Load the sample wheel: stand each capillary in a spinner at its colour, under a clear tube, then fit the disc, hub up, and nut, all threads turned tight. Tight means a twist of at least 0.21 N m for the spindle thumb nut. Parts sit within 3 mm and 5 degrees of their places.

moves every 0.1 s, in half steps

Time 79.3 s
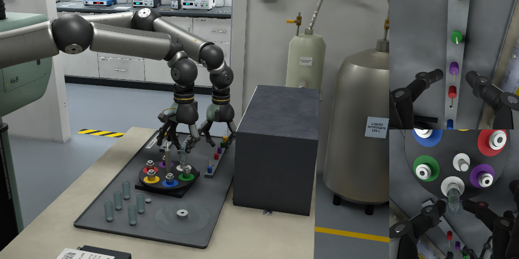C522 R491640551499600501423499564018t500481644i523578645m500517646r477578645e420550528 L521654587500600499596500472028t500524645i523400632m500478647r477401633e460559626

L496522498t500490500m500505500
Rt500499500 L494516499t500495500m500505500r500496496
R494498499t500499500m500501500 L496506501t500495500m500505500
R494492499t500497500i500502499m500503500r500502499 Lt500498499m500505498
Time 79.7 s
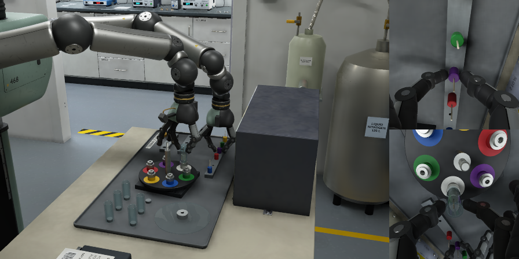C522 R491640551498600501423498563021t500480644i523578645m500519646r477578645e420550528 L521658586500600499596500472013t500516645i523398630m500485647r477402633e460561625

R493484498t500492500i500509496m500507500r500509496 Lt500495498i500501501m500509496r500498498
R489470493t500491500i500516491m500508500r500513493 Lt500491496i500505504m500514494r500501501
R481458485r500517490 L496494498i500508506r500504503
R459464466i500512492r500515490 L496478498i500507505r500505504
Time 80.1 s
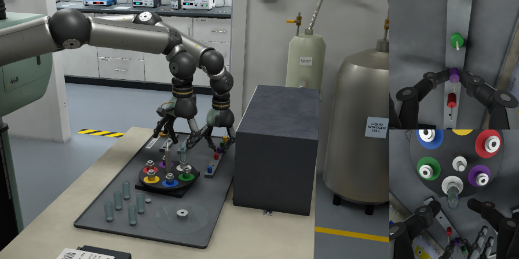C522 R489634550499600500423499563037t500472645i523591638m500526646r477590638e419545525 L521657587500600499596500472010t500515644i523403634m500488646r477404635e460561625

R438478449i500509494r500511492e475454406 L492462496i500507505r500505504
R425496439502500499500i500507495r500506495 L477448487500494500500i500507504r500505504
R420512436i500505496r500504497 L458444475500486500500i500507504
R420524438500500500500i500503497 L435452459501480502500i500507504
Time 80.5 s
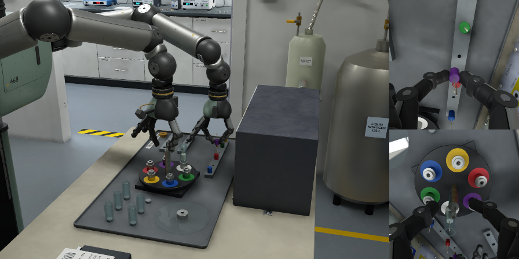C522 R475633537500600501423499564039t500470645i523600631m500528646r477601630e412537501 L517647583500600499597500477009t500515644i523412640m500488646r477411640e459555629

R425530442 L420466448501478502500i500507504
R426536441500502500500 L412474442500476500500i500507504e496478501
R428538442 L410478438500476500500i500507503e491470489
R435534449 L410484438500476500500e493478481
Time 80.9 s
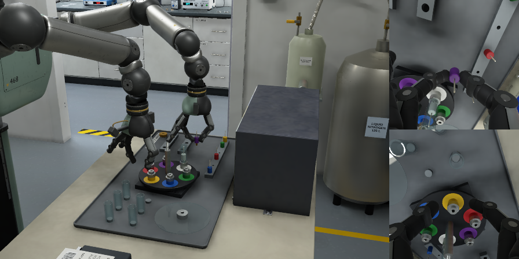C522 R459640525500600501423500564040t500470645i523602629m500528646r477603629e404539482 L499641571500600499600500494009t500515644i523420644m500488646r477413641e458548630

R447530458 L408490440500474500500e490478475
R464524473 L416494446498474501500e492484471
R478514484 L431496457500476503500
R491506495497502500500 L450500468500478503500
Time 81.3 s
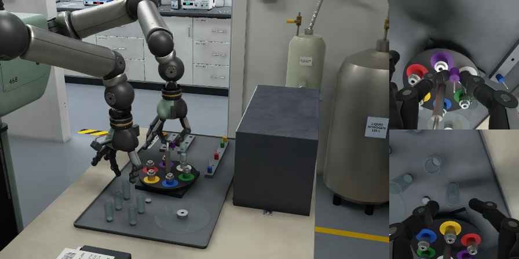C522 R450646518500600501423500564040t500470645i523602629m500528646r477603629e399541474 L481640559500600499599500513009t500515644i523423645m500488646r477413641e456545626

L471502482500484500500
L485502494500492500500
R498498501
hold
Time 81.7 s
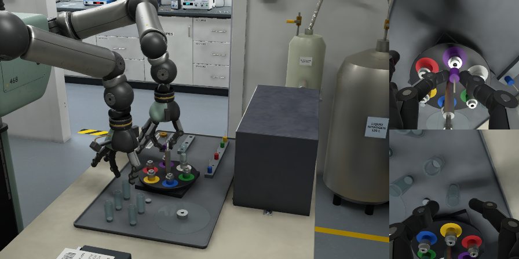C522 R450646517500600500424500565040t500470645i523602629m500528646r477603629e399541474 L477641556500600499598501521009t500515644i523423645m500488646r477413641e456546624

hold
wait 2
R500498503 L501498502
R501498504 L502498503
hold
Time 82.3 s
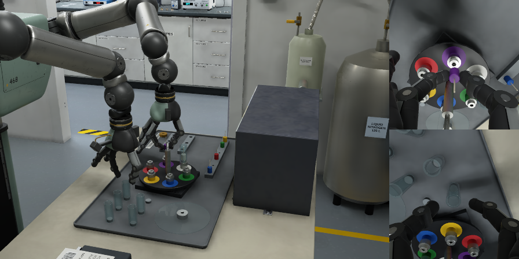C522 R451646518500600500424500565040t500470645i523602629m500528646r477603629e399541475 L478640556499600499598501521009t500515644i523423645m500488646r477413641e456546624

hold
hold
L496508501
L496516501
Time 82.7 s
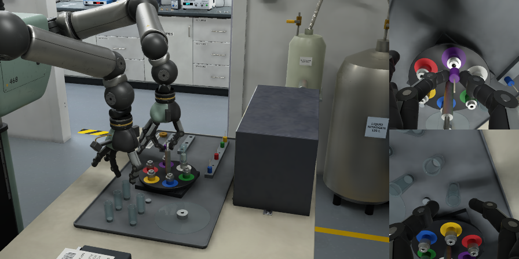C522 R451646518500600500424500565040t500470645i523602629m500528646r477603629e399541475 L477642556499600499598501521009t500515644i523423645m500488646r477413641e456546624

L497520502
L498518501
L498514501
L498510501
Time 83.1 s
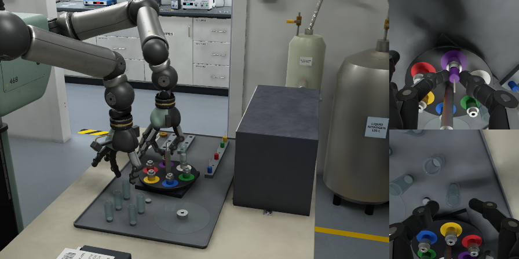C522 R451646518500600500424500565040t500470645i523602629m500528646r477603629e399541475 L477646556499600499598501521009t500515644i523423645m500488646r477413641e457549624

hold
hold
L497500502
hold
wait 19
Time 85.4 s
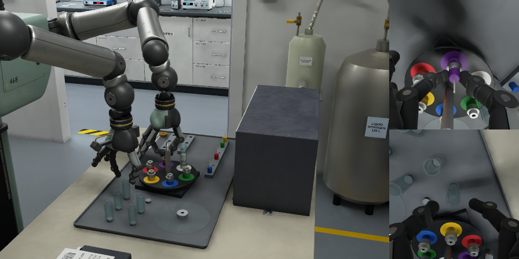C522 R451646518500600500424500565040t500470645i523602629m500528646r477603629e399541475 L477646556499600499598501521009t500515644i523423645m500488646r477413641e457549624

hold
Lm500511496
hold
R498506501t500503500m500496500 Lt500496499m500505499r500499500
R498516501t500507500m500493500 L498500501500504500500t500501500m500501500
R500522500t500510500m500490500 Lm500499500
R500524500t500501500m500498500 Lt500501500
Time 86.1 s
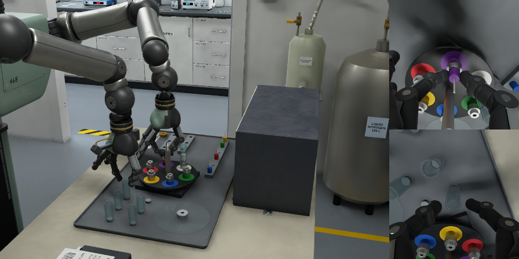C522 R451650518500600500424500565028t500476645i523602629m500522647r477603629e400543475 L477646556499600499598501519012t500516644i523423645m500486646r477413641e457549624

R498518501t500504499i500498502m500493498r500499501 Lt500501500r500502501
R498510501t500501500i500501500m500498500r500500499 L498498501t500502500i500498499m500498500r500501501
R498504501t500504500m500497500 L498494501t500506500i500495498m500494500r500499499
Rm500499501 L498488501t500508500i500488494m500491500r500491494
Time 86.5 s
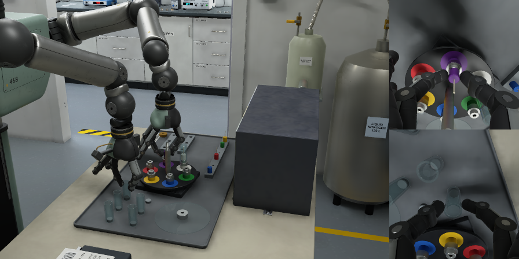C522 R451653518500600500424500565022t500478644i523603629m500518646r477600631e401545475 L477646556499600500598501519017t500518644i523421644m500484646r477412641e457549624

Rt500504501r500502498 L498474504500504500500i500486492r500493495
R498496501t500501500m500496499 L499458506500508500500i500487492r500487490
R498486501t500504498i500498502m500490496r500501499e499488506 L508454524500512500500t500502501i500488492r500492493
R498470501t500507497i500494505m500485494r500497502 L522458551500518500500i500491493r500493494
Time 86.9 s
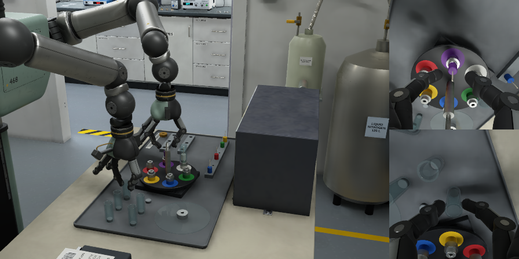C522 R451652518500600500424500565020t500479645i523601631m500517646r477599633e401544475 L478639559499600500599501514030t500524644i523405635m500477646r477403634e456544626

R504452512t500508497i500492506m500487495r500494504 L546472563500520500500i500493494r500496497
R515434529500504500500t500509497i500492506m500487496r500495504 L568488556500520500500r500495495
R529432548500506500500i500493505r500497502 L583506539500520500500e501504492
R542436561500508500500i500493504 L594518521499520498500e503514465
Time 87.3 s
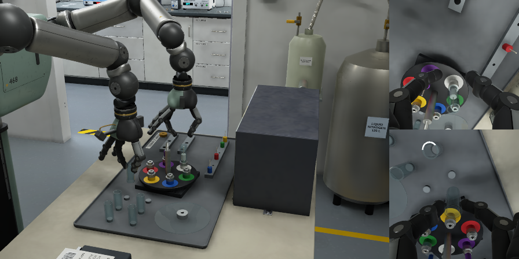C522 R455639524501600500425501567018t500480644i523592638m500516646r477590639e401538480 L493636570499600499600501498031t500525645i523398630m500476646r477399631e456542632

R547444570501510502500i500493504m500487495r500499500 L595528512499520498500e504528446
R550448578500510500500i500494504r500497502 L591538513500520500500
R550456580500510500500i500493504r500495503 L575542515499520498500r500499500
R551460582500510500500 L558546516499520496500
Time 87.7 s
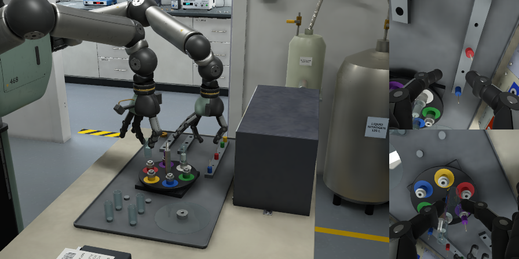C522 R466628540500600500431500572018t500480644i523584643m500516646r477587641e408534496 L513644573499600499599501483031t500525645i523398629m500476646r477397629e457550621

R548468579500510500500i500498501r500498501 L537542515500518497500e506556468
R543478573499510498500i500499500r500498501 L515532509499514498500e505550481
R532494551499510498500 L501518504499508498500e501526489
R518504529 L496506501502504499500
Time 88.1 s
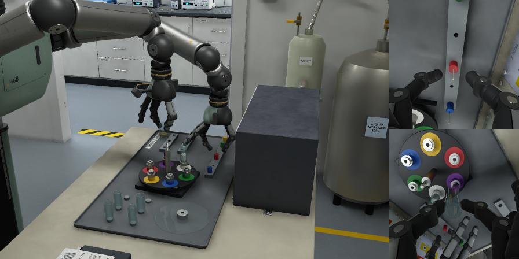C522 R476623555500600500437500577018t500480644i523580644m500516646r477584643e414535515 L518652575499600498596500472031t500525645i523398629m500476646r477397629e458558618

R506506511502504499500i500497501r500498501
hold
hold
hold
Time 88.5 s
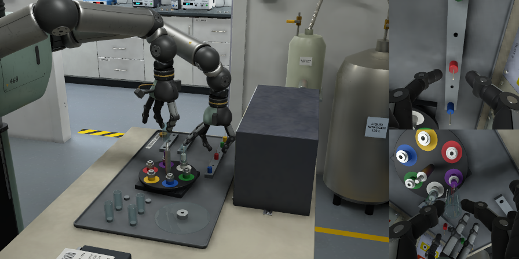C522 R477624557500600500438500578018t500480644i523578645m500516646r477583643e415536517 L518652575500600499596500472031t500525645i523398629m500476646r477397629e458558617

hold
hold
hold
R495498496 L494498499
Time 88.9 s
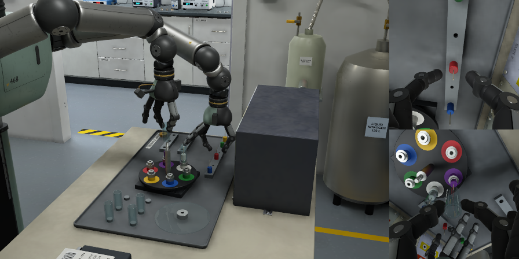C522 R477624557500600500438500578018t500480644i523578645m500516646r477582643e415536517 L518652575500600499596500472031t500525645i523398629m500476646r477397629e458558617

hold
L494498499
hold
hold
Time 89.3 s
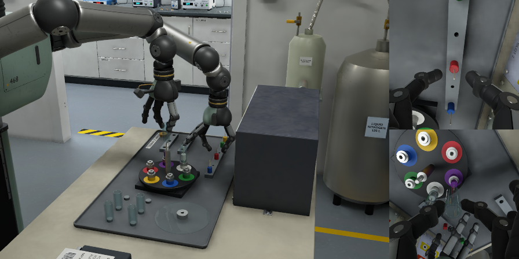C522 R477624557500600500438500578018t500480644i523578645m500516646r477582643e415536517 L518652575500600499596500472031t500525645i523398629m500476646r477397629e458558617

R494510499
R493524501501500502500
R494532499
R496534498
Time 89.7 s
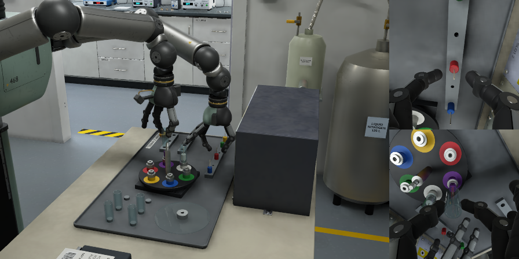C522 R477630557499600501438499578018t500480644i523578645m500516646r477582643e416539516 L518652575500600499596500472031t500525645i523398629m500476646r477397629e458558617

R496536498
R497534500
R497528500
R496522498
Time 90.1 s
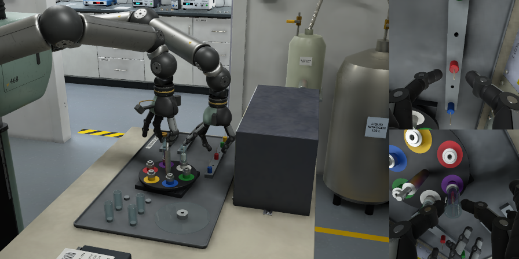C522 R477637557499600501438499578018t500480644i523578645m500516646r477582643e417543515 L518652575500600499596500472031t500525645i523398629m500476646r477397629e458558617

R496518498
R497512500
R497506500
hold
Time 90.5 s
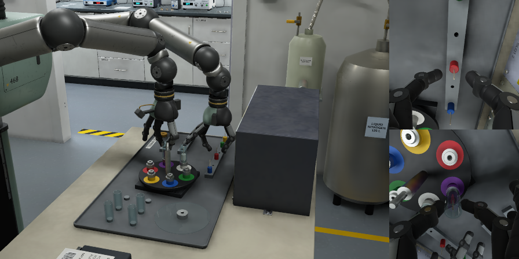C522 R477640557499600501438499578018t500480644i523578645m500516646r477582643e418545515 L518652575500600499596500472031t500525645i523398629m500476646r477397629e458558617

hold
R496498498500502500500t500507498m500490497r500499500 L496508501t500498500m500501501
R496498498500504500500t500502499m500497499 L496520501t500494500m500504501
Rt500499500m500501500r500501500 L496524501t500491500m500508500
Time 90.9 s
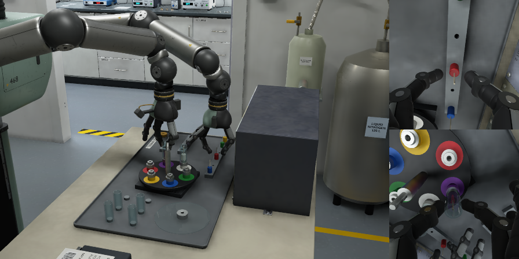C522 R477640557499600501439499579019t500479644i523578645m500517646r477581644e418545515 L518655575500600499596500472026t500522645i523398629m500478647r477397629e458559617

R497498500r500501500 L496522501t500494500
Rt500499500 L496514501t500494500m500506500
R497496500t500499500m500500499 L494506499t500495500m500505500
R496492498t500497500m500503500 Lt500497499m500503499
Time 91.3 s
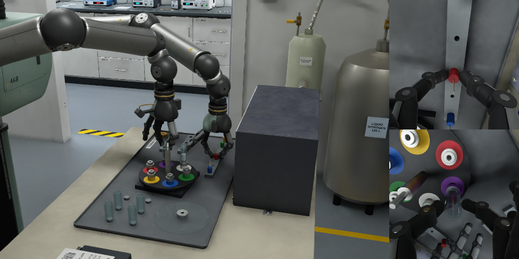C522 R477639557499600501439499579022t500478645i523578645m500518646r477583644e418545515 L518658575500600499596500472012t500515645i523398629m500485647r477397629e458561617

R496484498t500492500i500508496m500509500r500506496e496488505 Lt500494498i500502502m500508497r500502502
R493466498t500491500i500516491m500510500r500511493 L496498501t500491496i500504504m500513495r500505505
R489446493t500494500i500517490m500507500r500512492 L496494501t500490496i500506505m500514494r500507506
R472444476t500498500i500515490r500512491 L496478501i500506505r500507506
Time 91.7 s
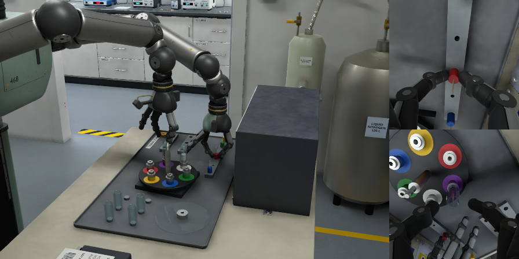C522 R475631556500600501439499579039t500470645i523593636m500527646r477593637e416540515 L518657575500600499596500472010t500514645i523402633m500487646r477403634e458561617

R453454455i500510492r500510492 L493462498i500506505r500506505
R447476432i500507495 L480444490500506500500i500507505r500507505
R451498414500500500500r500504496 L463434481500514500500i500507505
R469514405i500502498r500502498 L442432471500520500500i500507504
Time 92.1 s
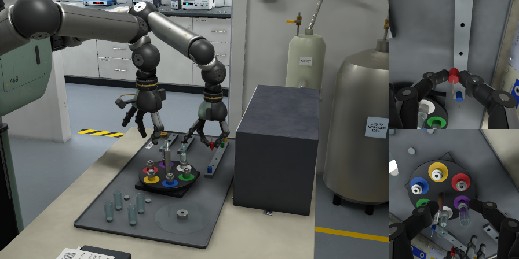C522 R465627540500600501439500579039t500470645i523602630m500527646r477601630e409535497 L513645572500600499594500465009t500514645i523410639m500487646r477410639e458553620

R485526403500498500500e476508440 L427436465500522500500i500507504r500504502
R495536402 L419442461500524500500
R499538404 L417450458500526500500i500506503r500504502
R498542406r500501500 L414456458500526500500i500505503r500505503
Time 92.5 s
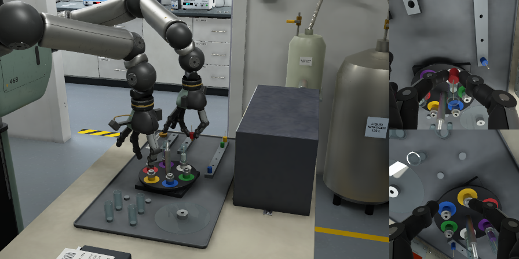C522 R465635518500600501439499579039t500470645i523602629m500527646r477602629e404538484 L495633563501600499585499448009t500514645i523417643m500487646r477414641e455542624

R495546408499500498500 L412462454501526502500i500505502r500506503
R492544421 L409472454500524503500
R489538433 L408482453498524501500
R490526457 L414502458500526500500i500501501r500503501e491490472
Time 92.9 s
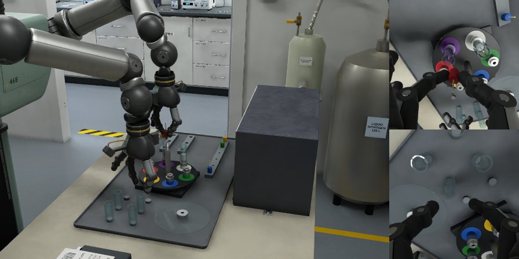C522 R463645501500600500439500579039t500470645i523602629m500527646r477603629e400543474 L475628552500600499574499433009t500514645i523421645m500487646r477420644e453537623

R493516478 L422520462500526500500
R497506492499498498500 L445542474500524500500
L466556486500524503500
L485548497500522503500
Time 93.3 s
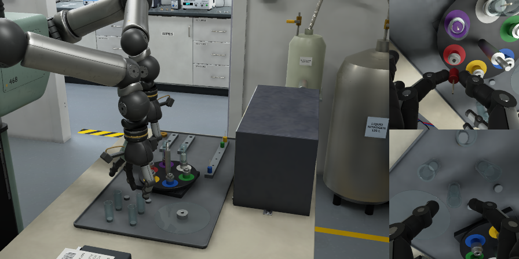C522 R462647499501600500438500578039t500470645i523602629m500527646r477603629e399544472 L465638547499600499560500420009t500514645i523422645m500487646r477422645e452539617

L496528501500516500500
L498514504499508498500
hold
hold
